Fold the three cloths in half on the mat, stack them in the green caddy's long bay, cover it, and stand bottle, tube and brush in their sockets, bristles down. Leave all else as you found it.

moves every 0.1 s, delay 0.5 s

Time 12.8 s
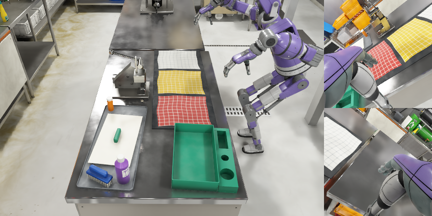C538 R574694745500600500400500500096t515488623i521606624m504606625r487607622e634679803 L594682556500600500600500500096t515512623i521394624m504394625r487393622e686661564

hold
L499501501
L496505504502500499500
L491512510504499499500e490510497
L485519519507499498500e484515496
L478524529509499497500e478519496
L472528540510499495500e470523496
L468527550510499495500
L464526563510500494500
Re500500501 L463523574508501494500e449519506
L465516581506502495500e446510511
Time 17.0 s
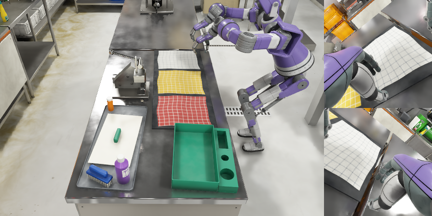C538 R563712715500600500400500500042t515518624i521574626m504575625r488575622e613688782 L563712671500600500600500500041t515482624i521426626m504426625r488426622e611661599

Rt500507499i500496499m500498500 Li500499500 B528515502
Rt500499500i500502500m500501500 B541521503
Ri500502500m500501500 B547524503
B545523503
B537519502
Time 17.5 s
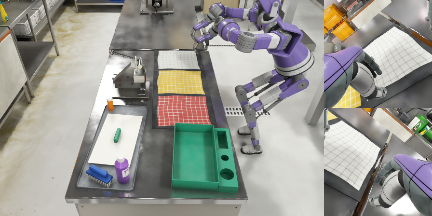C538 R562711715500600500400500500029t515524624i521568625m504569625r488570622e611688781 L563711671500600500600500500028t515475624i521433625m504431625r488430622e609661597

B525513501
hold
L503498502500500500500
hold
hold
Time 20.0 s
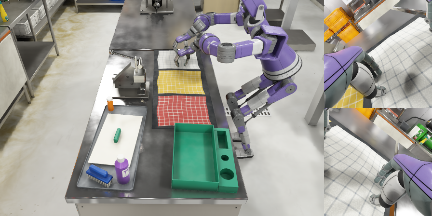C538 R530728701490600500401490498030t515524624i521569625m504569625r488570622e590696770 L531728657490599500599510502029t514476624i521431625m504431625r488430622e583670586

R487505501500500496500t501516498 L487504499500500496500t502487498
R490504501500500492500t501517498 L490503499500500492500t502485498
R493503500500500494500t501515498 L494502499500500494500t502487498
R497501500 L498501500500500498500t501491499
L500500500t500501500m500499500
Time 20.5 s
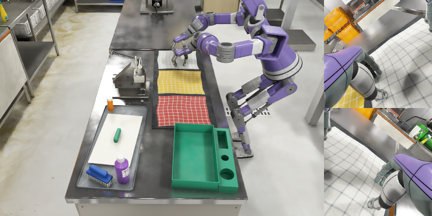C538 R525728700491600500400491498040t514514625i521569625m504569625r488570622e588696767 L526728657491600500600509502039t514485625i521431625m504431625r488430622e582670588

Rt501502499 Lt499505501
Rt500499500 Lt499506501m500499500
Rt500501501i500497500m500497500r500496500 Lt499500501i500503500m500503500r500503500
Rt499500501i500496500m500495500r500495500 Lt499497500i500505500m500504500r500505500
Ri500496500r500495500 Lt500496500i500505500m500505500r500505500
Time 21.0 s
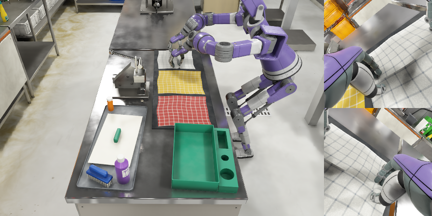C538 R522729701499600500400499498022t515532623i521569625m504569625r488570622e586695765 L523729657499600500600501502022t516469623i521431625m504431625r488430622e581670589

Rt499502501i500496500m500495500r500495500 Lt500495500i500506500m500505500r500505500
Ri500495500m500495500r500495500 Li500506500m500505500r500505500
Rt500503500i500495500m500495500r500495500 Lt500496500i500506500m500505500r500505500
Rt500506500i500495500m500495500r500494500 Lt500496500i500507499m500505500r500505500
Ri500495500m500494500r500494500 Lt500496500i500507499m500505500r500505500
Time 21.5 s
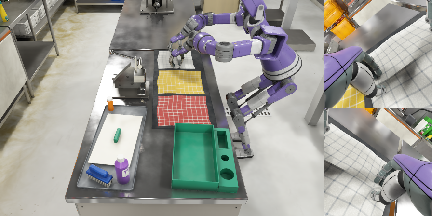C538 R522729701499600500400499498019t515532624i521566625m504566625r488566622e586695765 L523729657499600500600501502022t515472624i521434626m504434625r488434622e581670589

Rt500507500i500494500m500494500r500494500 Lt500496500i500507499m500505500r500505500
Rt500509499i500494500m500493499r500494500 Lt499495500i500505500m500505500r500505500
Rt500504499i500493500m500492499r500494500 Lt499494500i500505500m500505500r500505500
Ri500492499m500492499r500494500 Lt500493499i500506499m500506499r500506500
Ri500491498m500493499 Lt500497499i500508498m500506499r500506500
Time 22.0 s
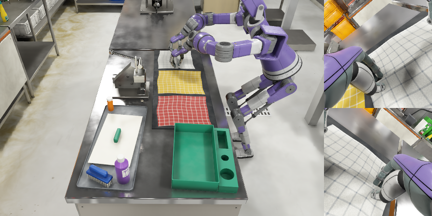C538 R522728700499600500400499498010t515534625i521560626m504559626r488557622e586695765 L523729657499600500600501502007t516465624i521444625m504443625r488442622e581670589

Rt500507498i499495498m500498498 Lt500495499i500503499m500504500
Rt500513497i499494498m500498498 Lt500489497i499505498m500501499
Rt501518495i499493497m501496497 Lt500484495i499507497m500501498
Rt501518494i499493497 Lt501481494i499509497m500502498
Rt501518494i499492497
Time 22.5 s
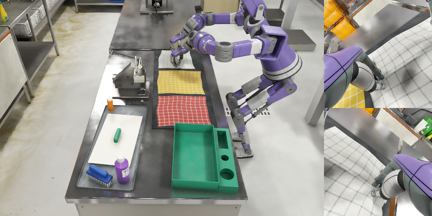C538 R522728700499600499400498498001t515536626i522553626m504552626r487548622e586695765 L523728657499600500600501502002t515465626i522447626m504449626r487450622e581670589

hold
hold
hold
R501498501501500499500 L499498499
R502493501 L501493499500500499500
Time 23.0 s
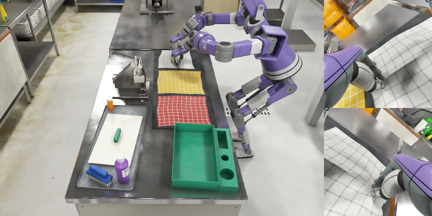C538 R522728700499600499400499498000t515537626i521551626m504552626r487547622e586695765 L523728657499600500600501502000t515462625i522448626m504450625r488453622e581670589

R503487501 L503487500
R505482501 L505482500e502487499
R507478500 L507478500
R507478500500500499500 L507479500
R504486500 L505486500
R502495500
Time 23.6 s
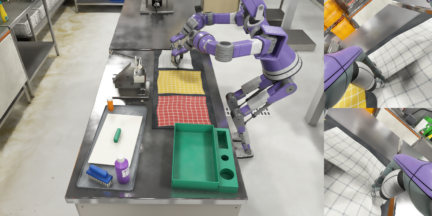C538 R523727700500600500400500498000t515537626i521551626m504552626r487547622e586693765 L524726657500600500600500502000t516461625i522448626m504450625r488453622e582669589

hold
hold
hold
R514488500 L513488500
R528476501 L527476500
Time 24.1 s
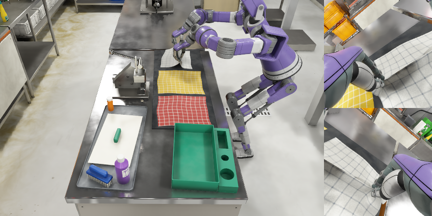C538 R526718701500600500400500498000t515537626i521551626m504552626r487547622e585689766 L527717657500600500600500502000t516461625i522448626m504450625r488453622e583664588

R535468501 L536468500
R534470500 L535470500e510481492
R530468500 L530469499e510478495
R526469501e502474506 L525469500
R517473501e503468506 L517472500500500498500
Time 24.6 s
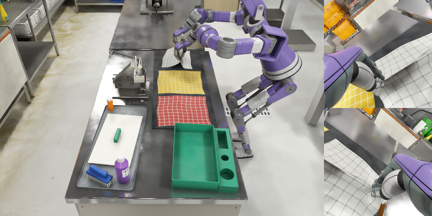C538 R531713701500600500400500498000t515537626i521551626m504552626r487547622e586687767 L532713657500600500600500502000t516461625i522448626m504450625r488453622e585661586

R506482501500500498500e502475503 L506481500
R490497500500500497500e499488498 L490497500500500497500
R477510500500500497500e496500494 L477511500499500497500
R470518500500500497500 L470519499500500497500
R469520500500500497500 L469520499500500497500
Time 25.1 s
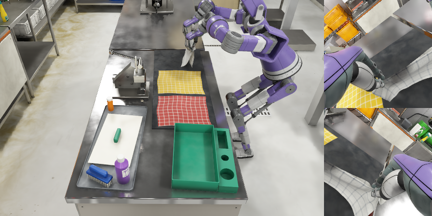C538 R545697701499600500400499498000t515537626i521551626m504552626r487547622e587676770 L546697657500600500600500502000t516461625i522448626m504450625r488453622e589652583

R469521500500500496500 L469521499500500496500
R468522500500500495500 L467522500500500495500
R466524500500500494500 L466524500500500494500
R466525500500500494500 L466525500500500494500
R468527500500500493500 L468527500500500493500e488513520
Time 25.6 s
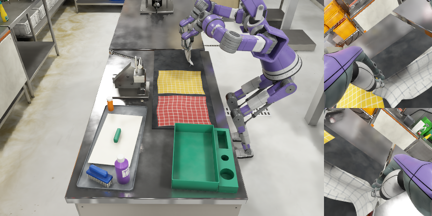C538 R535701701505600500400505498000t515537626i521551626m504552626r487547622e585676768 L536701657505600500600495502000t516461625i522448626m504450625r488453622e586655586

R470529500500500492500 L470528500500500492500e488512522
R473528500500500492500 L473527499500500493500
R476525500500500494500 L476525499500500494500
R480521500500500496500 L479521500500500496500
R483518500500500498500 L483517500500500498500
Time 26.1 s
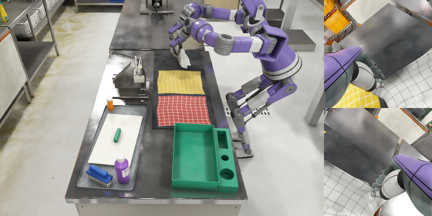C538 R518715700519598500402519498000t515537626i521551626m504552626r487547622e580680759 L518715657519598500598481502000t516461625i522448626m504450625r488453622e580663595

R490511501 L490510500500500499500
R496504500
L500500500
R500500500500500500500
hold
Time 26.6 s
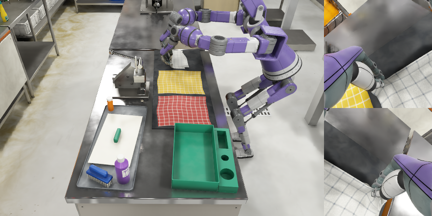C538 R508725700528596500404528498000t515537626i521551626m504552626r487547622e575683748 L508725656528596500596472502000t516461625i522448626m504450625r488453622e575670606

hold
Rm500495498 L499500500
R499499500t501511497i500500499m500500499r499505500 L498499500t500493497i499503498m500497500r499494500
R498499500t500498498i500510500m500510499r500513500 L498499500t500505499i499491500m500488500r499487501
R498498500t500489498i500517500m500515499r500521500 L498498500t500514499i499484499m500484500r500479500
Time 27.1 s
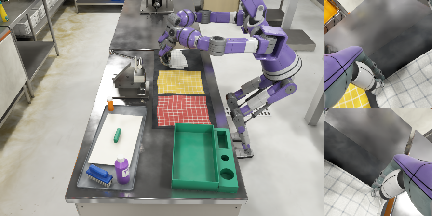C538 R507726700528596500404528498000t515537626i521551626m504552626r487547622e575683748 L508726656528596500596472502000t516461625i522448626m504450625r488453622e574670606

R498493500500500502500t500486499i500517499m500514500 L499493500500500502500t500517500i499484499m500486500r500483500
R501488500500500504500i500511499m500509500 L501488500500500504500t499511501m500491501r501491499
R512486500500500507500m500504500r500504500 L511486500500500507500i500496500r501496500
R525489500500500509500t500499500 L525489500500500509500t500501500
R539496501500500510500 L539495500500500510500r500499500e514489465
R545504500500500510500 L545503500500500510500i500501500
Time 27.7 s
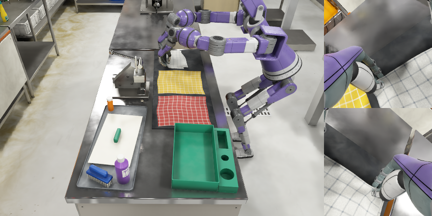C538 R506725700527596500404527498016t515532624i521562626m504563625r487564622e575683747 L507725656528596500596472502016t516468624i521437625m504437625r487436622e574670607

R536512500500500507500 L536512500500500507500
R521518500500500503500 L522518500501500503500
R510518500 L510519500
R507515500 L507515501
R510508500 L510508500
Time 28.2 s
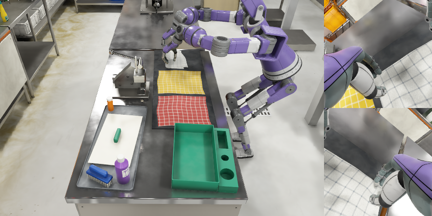C538 R517721701513599500401513498030t515524624i521570625m504569625r487570622e582684762 L518721656513599500599487502030t515476624i521430625m504431626r488430622e580665593

R513502500 L513502500499500500500
R513497500 L514498500
R511491500 L512493500
R508479499 L508481500m501501499e503487497
R507469497500500501500e499492501 L506470497500500501500e506482494
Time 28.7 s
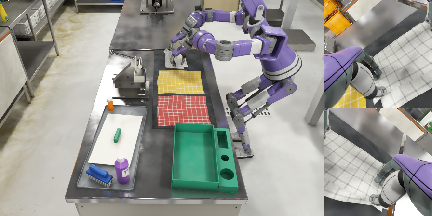C538 R526728701508600500400508498030t515524624i521570625m504570625r487570622e585688766 L527728657508600501600492502030t515476624i521431625m504430626r488430622e582669589

R515465487500501505500e495487495 L513465487500502504500e515482483
R523469478500502507500 L519467477500502507500
R518480481500502506500 L516479481500502506500
R507492492
hold
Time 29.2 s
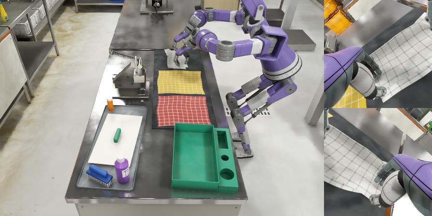C538 R532723700508600500400508498030t515524624i521570625m504570625r487570622e586685768 L532723657508600500600492502030t515476624i521431625m504431625r488430622e583664587

hold
hold
L500499499
hold
R500500500
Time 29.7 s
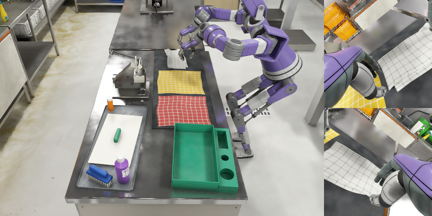C538 R538712694499600500400499501030t515524624i521570625m504570625r487570622e584682765 L538712650500600500600500499030t515476624i521431625m505431625r488430622e590661579

R501500499
hold
hold
hold
R497500502 L486513509500499497500
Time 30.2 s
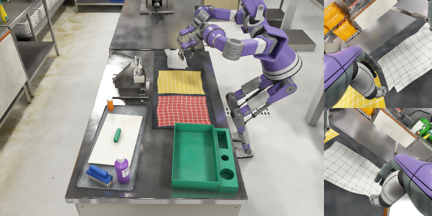C538 R538712694500600500400500501030t515524624i521570625m504570625r487570622e584682765 L538712650500600500600500499030t515476624i521431625m505431625r488430622e590661579

R495500503 L473525517500498494500
R494501504 L473531518500498494500
R494500504500499500500 L483529513500499496500
R495499503 L494524506e493510510
R495500503 L500519502e498507502
R495500504 L507512500e501505497
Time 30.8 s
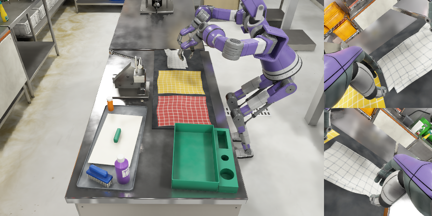C538 R537712694500600500400500501030t515524624i521570625m504570625r487570622e584682765 L533717653504600500600496501030t515476624i521431625m505431625r488430622e586663584

R495500504 L512505500e502502496
R495500504 L515502500e503498495
R495500504500499500500 L516502500
R494500504 L516502500m499500501
R494500503 L515501500
